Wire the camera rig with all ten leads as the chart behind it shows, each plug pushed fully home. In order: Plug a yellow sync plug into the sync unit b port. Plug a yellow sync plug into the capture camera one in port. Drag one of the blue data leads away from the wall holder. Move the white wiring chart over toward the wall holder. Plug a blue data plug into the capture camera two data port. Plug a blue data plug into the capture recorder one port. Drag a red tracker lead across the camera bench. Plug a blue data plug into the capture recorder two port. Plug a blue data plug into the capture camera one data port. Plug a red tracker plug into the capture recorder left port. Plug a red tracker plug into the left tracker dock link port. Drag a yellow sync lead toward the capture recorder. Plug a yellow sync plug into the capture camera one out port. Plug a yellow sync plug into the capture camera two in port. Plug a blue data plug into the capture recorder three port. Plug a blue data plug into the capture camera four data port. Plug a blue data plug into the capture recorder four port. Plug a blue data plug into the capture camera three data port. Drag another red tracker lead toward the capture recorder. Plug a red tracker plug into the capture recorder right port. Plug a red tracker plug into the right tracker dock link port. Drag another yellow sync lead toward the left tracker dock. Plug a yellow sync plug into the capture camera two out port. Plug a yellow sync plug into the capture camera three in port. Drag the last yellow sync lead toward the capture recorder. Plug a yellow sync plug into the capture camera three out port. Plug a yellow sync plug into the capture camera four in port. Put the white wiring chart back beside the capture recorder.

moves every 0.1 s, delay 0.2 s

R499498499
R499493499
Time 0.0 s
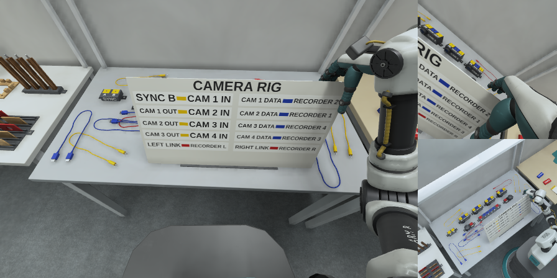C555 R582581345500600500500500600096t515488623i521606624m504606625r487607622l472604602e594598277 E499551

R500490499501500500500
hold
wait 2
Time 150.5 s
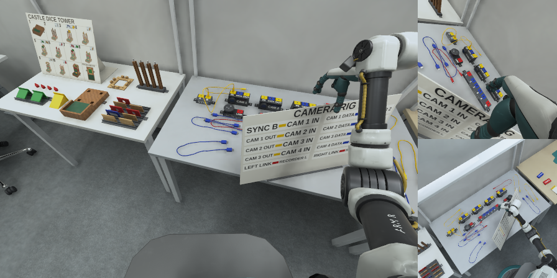C551 R600602372502599490483510598091t515493624i524598625m506601625r490540567l479539560e586596291 E499551

R501516493t500505500i500495500m500495500
R500515492t500506500i500495500m500495500
R500509494t500506500i500495500m500495500
Rt500506500i500495500m500495500
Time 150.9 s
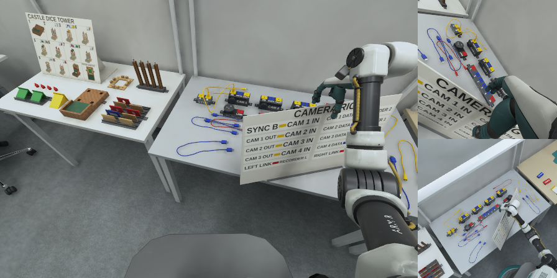C552 R601609370503599486483515597077t515501624i523591625m506594625r490540566l479539560e586598289 E499551

Rt500506500i500495500m500495500
Rt500505500i500495500m500495500
Rt500505500i500495500m501495500
Rt500505500i500495500m501495500
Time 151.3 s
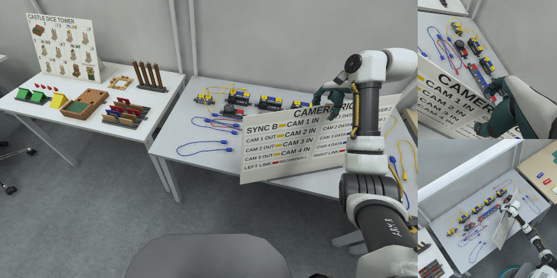C552 R601610370503599486483514597063t515509624i523584625m506588625r490540566l479539560e586599288 E499551

Rt500504500i500495500m500495500
Rt500504500i500495500m500495500
Rt500504500i500495500m500495500
Rt500504500i500495500m500495500
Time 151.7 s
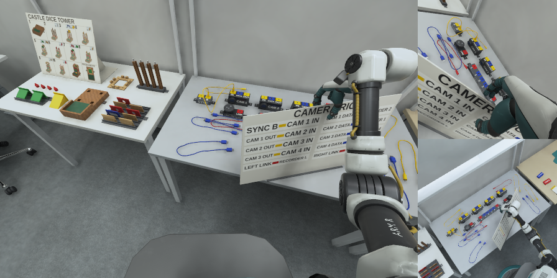C551 R601610370503599486483514597051t515514624i523578625m506582625r490540566l479539560e586599288 E499551

Rt500504500i500495500m500495500
Rt500504500i500495500m500495500
Rt500504500i500495500m500495500
Rt500504500i500495500m500495500
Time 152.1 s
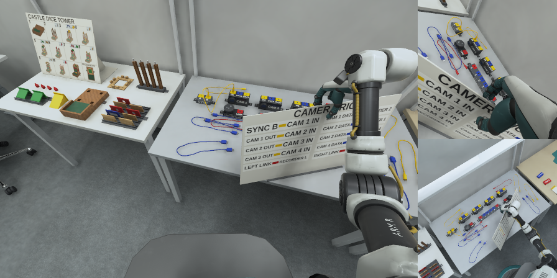C552 R601610370503599486483514597040t515519624i523572625m506575625r490540566l479539560e586599288 E499551

Rt500504500i500495500m500495500
Rt500504500i500495500m500495500
Rt500504500i500495500m500495500
Rt500504500i500495500m500495500
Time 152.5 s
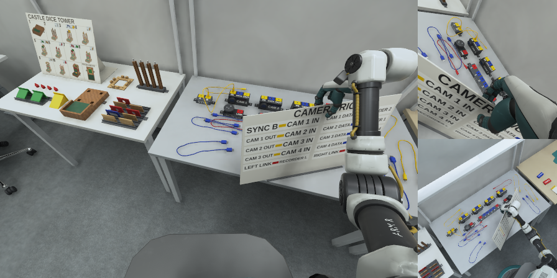C552 R601610370503599486483514597030t515523624i523566625m506569625r490540566l479539560e586599288 E499551

Rt500504500i500495500m500495500
Rt500504500i500495500m500495500
Rt499504500i500495500m500495500
Rt499505500i500494500m500495500
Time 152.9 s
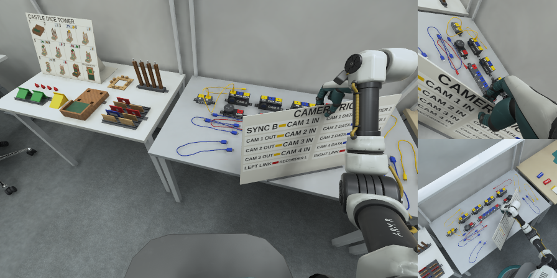C552 R601610370503599486483514597018t516528624i523559626m506562625r490540566l479539560e586599288 E499551

Rt500505500i500494500m500495500
Rt500505500i500495500m500495500
Rt500505500m500495500
Rt500500499m500495500
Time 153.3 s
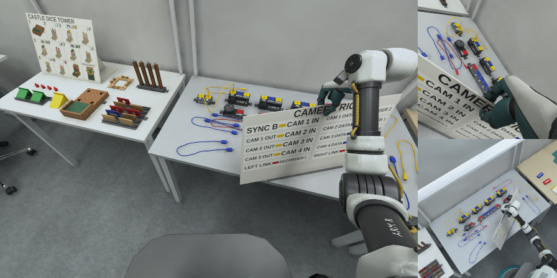C552 R601610370503599486483514597006t515533625i524552626m506556625r490540566l479539560e586599288 E499551

Rt501509497i499495498m500497498r500500499
Rt503523491i497488495m499492494r500500497l500501498
Rt505536482i495482491m498487490l501500497
Rt505537480i494480490m498486491r500500497l501501497
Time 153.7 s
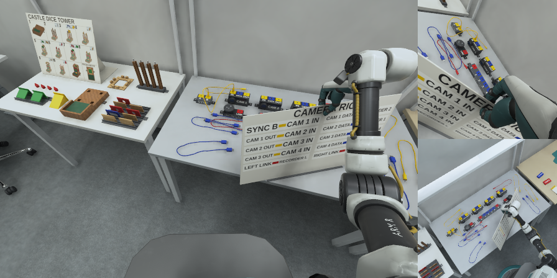C551 R601610370503599486483514597000t515537624i524550625m506551624r490540565l478539559e586599288 E499551

Ri493479489m498485491r500500497l501501498
Rr500500497l500500498
Rr500500497l500500498
Rt505536480r500500497l500500498
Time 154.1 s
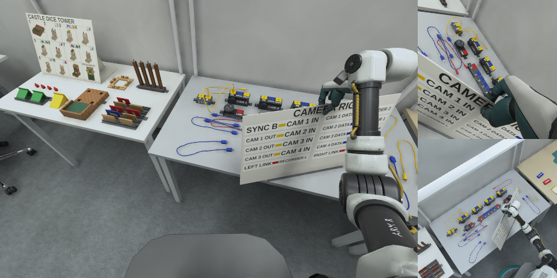C551 R601610370503599486483514597000t515538623i524549625m506550623r490540561l479540555e586599288 E499551

hold
Rr500501498l500501498
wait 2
R500495491502500501500r499501499l500501499
R502492482504500501500
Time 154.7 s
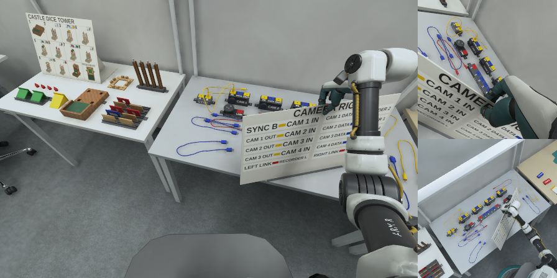C551 R601610370503599486483514597000t515538623i524549625m506550623r491541557l478541552e586599288 E499551

R505488473507500501500
R506487468508500501500i492478488r500501499l500500499
R506488469508499501500
R504488473508499502500
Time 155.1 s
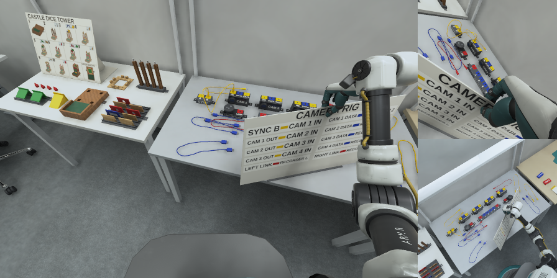C552 R603608363502600492483508598000t515538623i524549625m506550623r490542557l478542551e598599274 E499551

R503488480507500502500
R500488487506500502500
R497488496504500501500
R496488504
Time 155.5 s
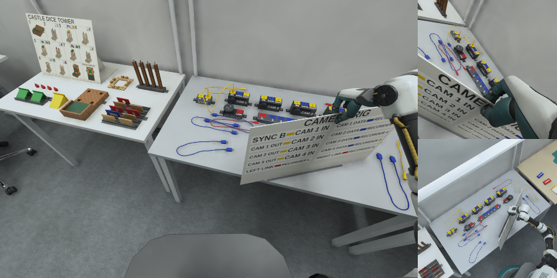C551 R604606354500600501483499598000t515538623i524549625m506550623r490542556l478542551e613589256 E499551

R497490506
R498492503
hold
hold
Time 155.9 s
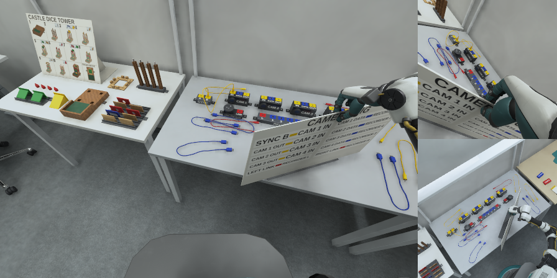C552 R604603355499600504482496598000t515538623i524548625m506551624r490542556l478542551e613590257 E499551

hold
hold
R498494500
R498493500
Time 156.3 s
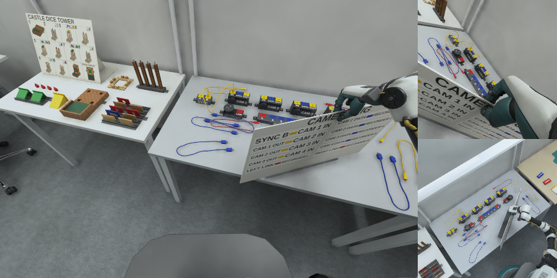C551 R604603355499600504482496598000t515538623i524549625m506551624r490542556l478542551e613589257 E499551

R498491499
R499490498
R499488498
R499488499
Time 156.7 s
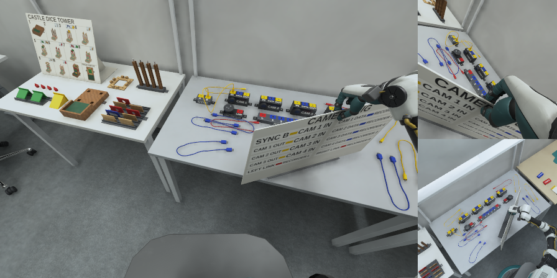C552 R603602355499600504482496598000t515538623i524549625m506551624r490542556l478542551e613589257 E499551

R499488499
R498489499
R499490499
R498491499
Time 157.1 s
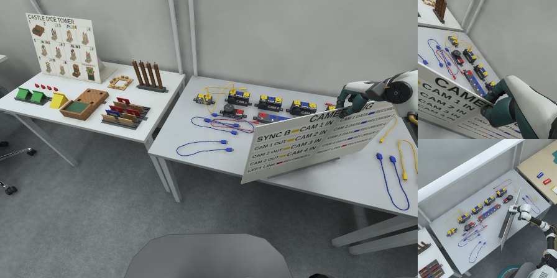C552 R604599355499600504482496598000t515538623i524548625m506551624r490542556l478542551e613588259 E499551

hold
hold
hold
R496486496
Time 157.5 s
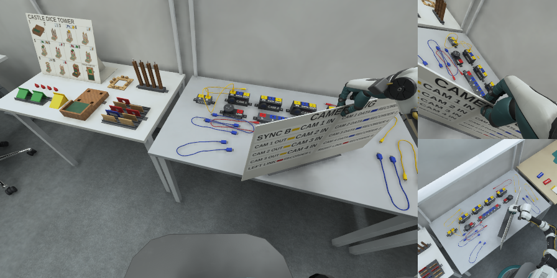C552 R603597355499600504482496598000t515538623i524549625m506551624r490542556l478542551e613588259 E499551

R493476493
R491469491
R490469491
R491470491m499486492r500501500
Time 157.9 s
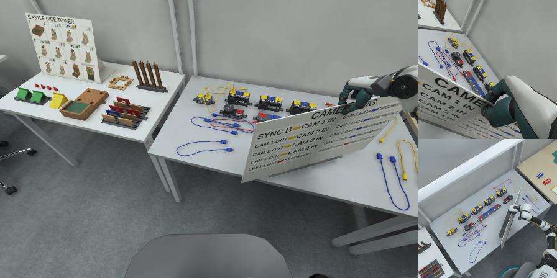C552 R602593354499600504482496598000t515538623i524549625m506551624r490542556l478542551e614585259 E499551

R491470492
R491470492
R491470492
R491470491
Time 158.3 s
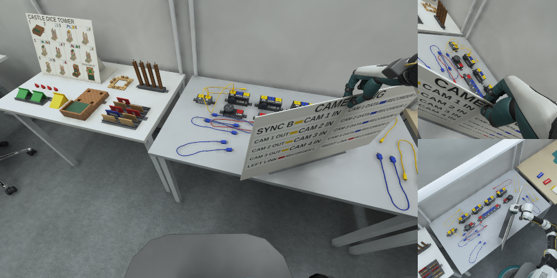C551 R600584351499600504482496598000t515538623i524549625m506551624r490543556l478542551e616582260 E499551

R491471492
R494479494
R497489497
hold
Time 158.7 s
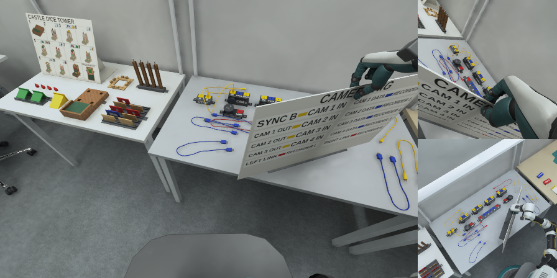C552 R597574349499600504482496598000t514538623i524548625m506551624r490543556l478542551e615579264 E499551

hold
B500500502
B501501509
Rt507536480i493478488m499485491 B503501520
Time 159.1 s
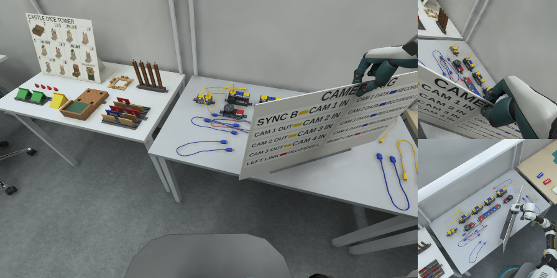C552 R596573348499600504482496598000t514538623i524548625m506551624r490543556l478542551e615579265 E499551

B505502531
B506502541
B508503550
B509504559
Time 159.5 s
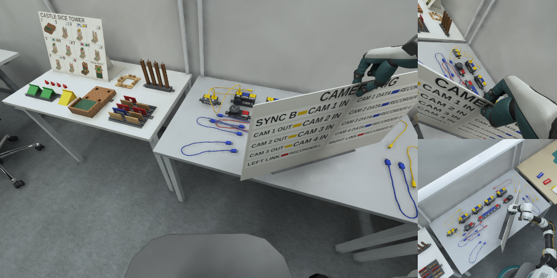C551 R596573348499600504482496598000t515538623i523549625m506551624r490543556l478542551e614579268 E499551

B510504567
B510504572
B511505577
B512506581
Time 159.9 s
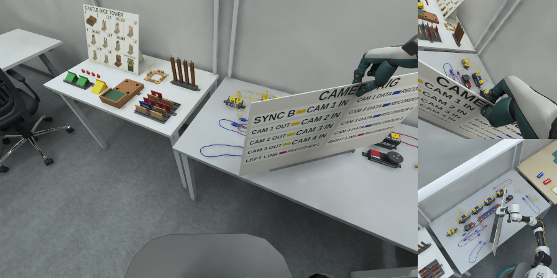C551 R596573348499600504482496598000t515538623i523549625m506550624r490543556l478542551e614579269 E499551

B512506583
B512505584
B512505585
B512505581
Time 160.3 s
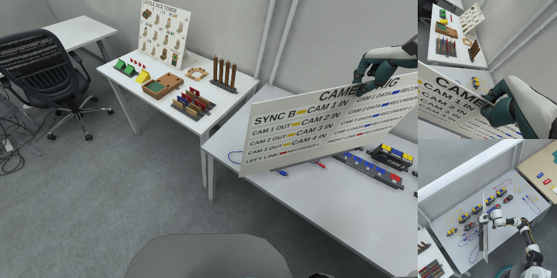C552 R596573348499600504482496598000t515538623i523549625m506550624r490543556l478542551e613579269 E499551

B512505579
B511505573
B510504566
B509504559
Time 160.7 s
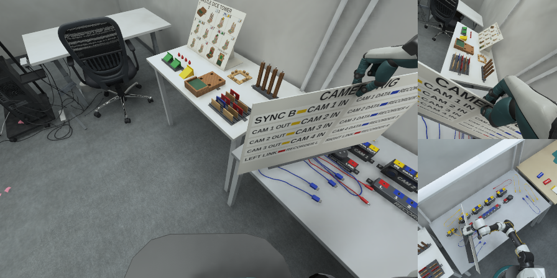C552 R596573348499600504482496598000t515538623i523549625m506550624r490543556l478542551e614579268 E499551

B507503551
B506503541
B504502531
B503501521
